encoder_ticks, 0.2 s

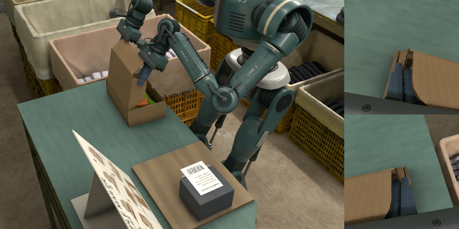R joints 102 55 -109 127 59 -72 81, 464 -209 184, 51 -3 -86, -5 -100 0, 1. L joints 49 6 -54 109 20 -113 60, 471 -1 181, 52 -1 -85, -1 -100 1, 1. Torso joints 413. Base. Camera 972 1055 966, -40 -67 -62, -87 50 2
3205,2677,811,3489,2716,1228,2973,1,2606,2112,1432,3286,2271,763,2735,1,413,0,0,2048

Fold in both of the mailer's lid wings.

3161,2673,793,3558,2559,1181,3139,0,2572,2115,1385,3331,2174,767,2819,0,413,0,0,2048
